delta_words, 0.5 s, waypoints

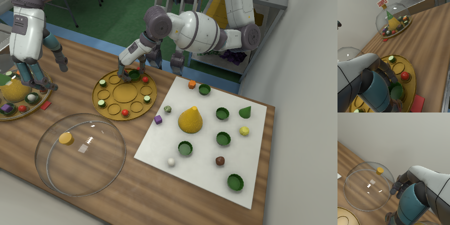R -315 387 341, 0 100 0, -27 0 -96, 48, tips 21 24 153, 34 92 155, 9 92 154. L -139 587 535, 0 100 0, 88 0 48, 44, tips 22 -25 153, 33 -89 154, 9 -89 154. Base. Camera 624, 2 87 50, 100 -3 0

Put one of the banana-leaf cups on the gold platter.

R right 0 open 1t500500500i500500499m500500500 L right 1 down 9 close 15t500495500i500502500m500502500 B500500500
